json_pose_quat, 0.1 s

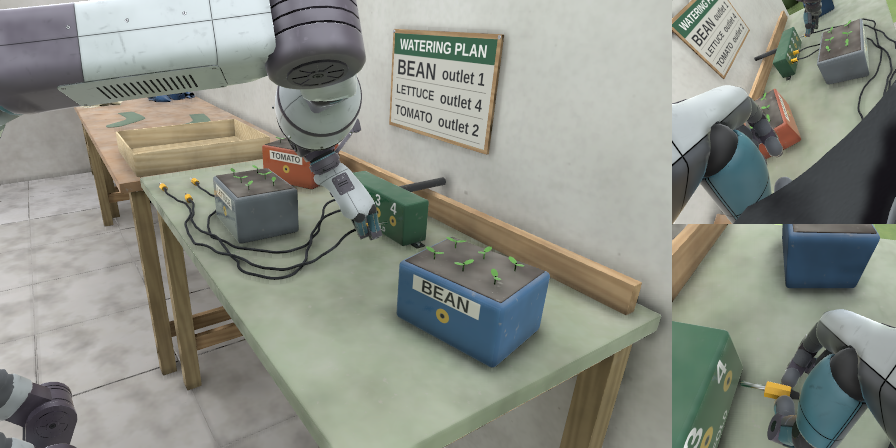R 784 -134 860, 43 20 -88, -11 -96 -27, 4, tips 25 39 133, 27 71 136, 9 56 79. L 640 621 1107, 0 0 -100, -49 87 0, 16, tips 25 -33 133, 25 -84 135, 8 -54 93. Base. Camera 226 -945 1306, 47 79 -40, 86 -51 0
{"right": {"position": [0.784, -0.134, 0.860], "rotation": [0.123, -0.966, 0.083, -0.211], "gripper": 0.004, "thumb": [0.025, 0.039, 0.133], "index": [0.027, 0.071, 0.136], "middle": [0.009, 0.056, 0.079]}, "left": {"position": [0.640, 0.621, 1.107], "rotation": [0.003, -0.255, 0.967, 0.002], "gripper": 0.016, "thumb": [0.025, -0.033, 0.133], "index": [0.025, -0.084, 0.135], "middle": [0.008, -0.054, 0.093]}, "base": [0.000, 0.000, 0.000]}

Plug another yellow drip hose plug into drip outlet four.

{"right": {"position": [0.792, -0.134, 0.860], "gripper": 0.000, "thumb": [0.027, 0.047, 0.131], "index": [0.028, 0.065, 0.133]}, "left": {"index": [0.026, -0.084, 0.135]}}
